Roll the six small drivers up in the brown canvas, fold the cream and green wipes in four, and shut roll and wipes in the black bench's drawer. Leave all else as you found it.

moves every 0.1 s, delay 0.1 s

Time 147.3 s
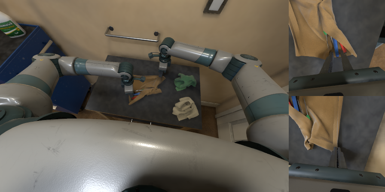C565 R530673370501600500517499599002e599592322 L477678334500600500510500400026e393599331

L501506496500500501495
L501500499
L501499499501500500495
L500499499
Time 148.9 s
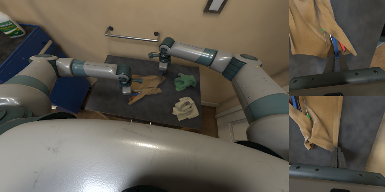C565 R530673370501600500517500599002e599592322 L472680332500600500510500400014e387599328

L479498497
L479498497
L483498497
L487498498
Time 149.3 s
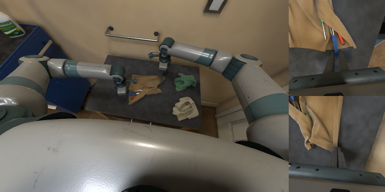C565 R530673370501600500517500599002e599592322 L464680332500600500510500400014e381596325

hold
L497499499
hold
L500499499
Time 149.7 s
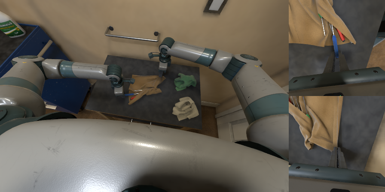C565 R530673370501600500517499599002e599592322 L462680332500600500510500400014e379596324

hold
hold
L494498498
L486497498
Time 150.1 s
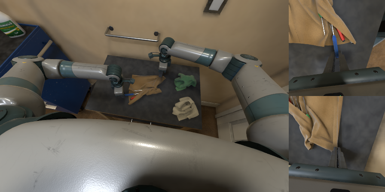C565 R530673370501600500517500599002e599592322 L462680331500600500510500400014e379596324

L476495497
L468494499500501500500
L463492508500504500500
L461492520500507500500
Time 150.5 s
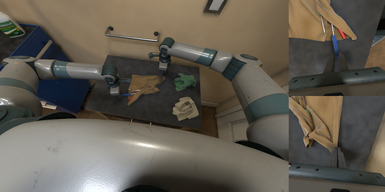C565 R530673370501600500517500599002e599592322 L454678331500600500509500400014e371591319

L461491534500509500500
L463491543500511500500
L464491549500512500500
L464491550500513500500
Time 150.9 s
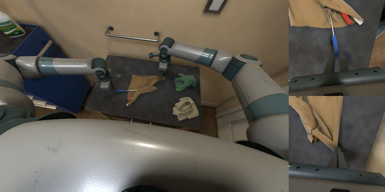C565 R530673370501600500517499598002e599592322 L442676341500600500500500400014e365584316

L467494546501512500500
L469499539501510500500e496487501
L477507526501507500500
L484514514
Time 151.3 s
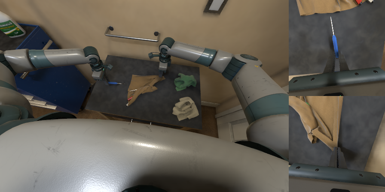C565 R530673370501600500517499599002e599592322 L429675358500600499485500401014e362578315

L491516505
L495513501501500500509
L498508499
L499503499500500500514
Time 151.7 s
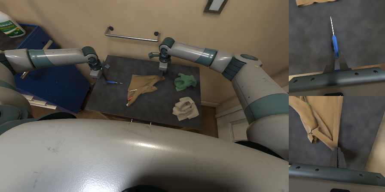C565 R530673370501600500517499599002e599592322 L426680360500600500483500401015e362579314

hold
L501496499
L501482499
L503468498
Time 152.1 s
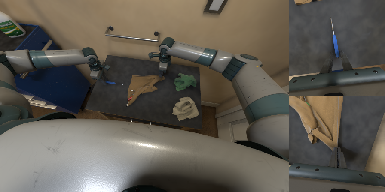C565 R530673370501600500517499599002e599592322 L426680360501600500483500402029e361579314

L510470493500497500500
L521481486500494500500
L535492477500490500500
L545496470500488500500
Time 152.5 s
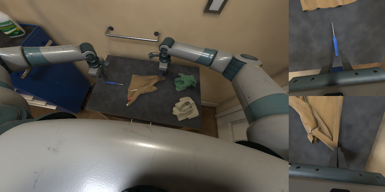C565 R530673370501600500517499599002e599592322 L428672359501600500486500401029e361577314

L551497466500486500500
L553497465500485500500e527518521
L554497464500484500500
L554497464499484500500
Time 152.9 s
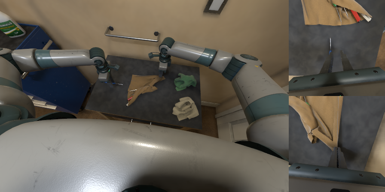C565 R530673370501600500517500599002e599592322 L444671349501600500501500400029e367582319

L554497464499485500500
L554497464499485500500
L554497464500485500500
L552497465500485500500
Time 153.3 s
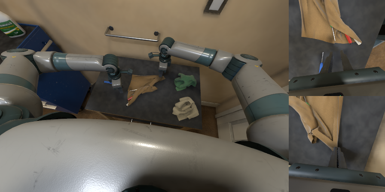C565 R530672370501600500517499599002e599592322 L462670337500600500519500402029e379590327

L544497470500487500500
L534498477500490500500
L520498486500494500500
hold
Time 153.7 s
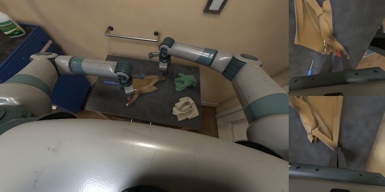C565 R530672370501600500517499599002e599592322 L478670326500600500535500406029e394600332

hold
hold
hold
L492506498500494500497
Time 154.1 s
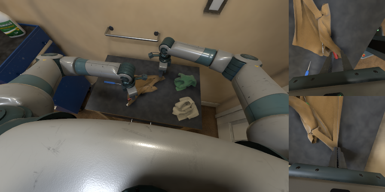C565 R530672370501600500517499599002e599592322 L480669325500600500537500407029e395600332

L484512497500488500500
L480517496500485500500
L482519496500486500500e483505485
L488521497500490500500
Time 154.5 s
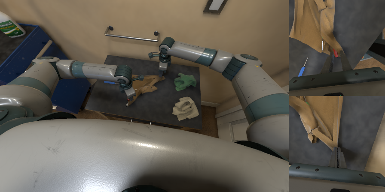C565 R530672370501600500517499599002e599592322 L475674325500600500548500412026e391602329

L495520498
L498514499
L498513499500500501495
hold
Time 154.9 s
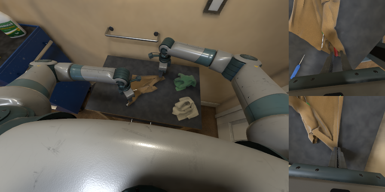C565 R530673371501600501517499599002e598592323 L473677325502600499553498416020e388603326

L498513500501500502495
hold
L499512499502500502495
hold
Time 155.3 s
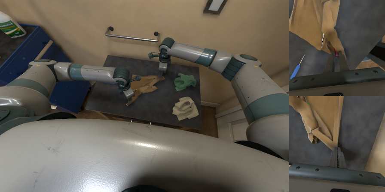C565 R530673371501600500517499599002e599592323 L473678325501600499553498415011e388603326

L500511497501500501497
hold
L500511497500500501497
hold
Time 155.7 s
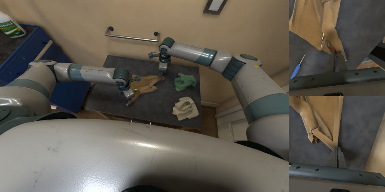C565 R530673371501600501517499599002e599592323 L473678325502600500554499416010e388603326

L500511498499500502497
hold
hold
hold
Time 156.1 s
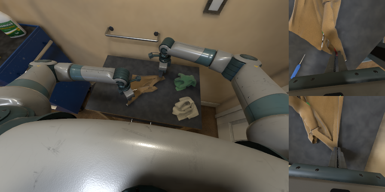C565 R530673371501600501517499598002e599592323 L473678325501600500554499416009e388603326

hold
hold
hold
hold
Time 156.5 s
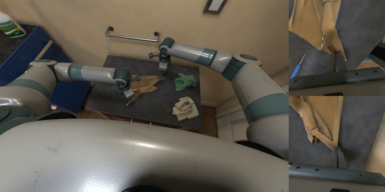C565 R530673371501600500517499599002e599592323 L473678325501600500554499416009e388603326

hold
hold
hold
hold
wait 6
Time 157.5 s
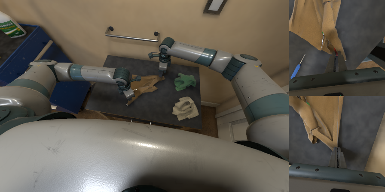C565 R530673371501600501517499599002e599592323 L473678325501600500554499416009e388603326

L499511498
hold
hold
hold
hold
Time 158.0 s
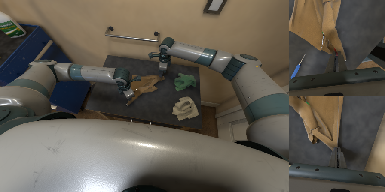C565 R530673371501600501517499599002e599592323 L473678325501600500554499416009e388603326

hold
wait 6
L499504498500500501511
L499497497500500501517
L499487494500499501500
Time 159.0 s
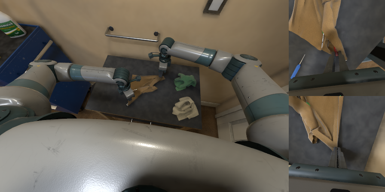C565 R530673371501600500517499599002e599592323 L473678325501600500554500416019e388603326

L499480490500497501500
L497481483500493501500
L494490476500489501500
L492498472500486501500
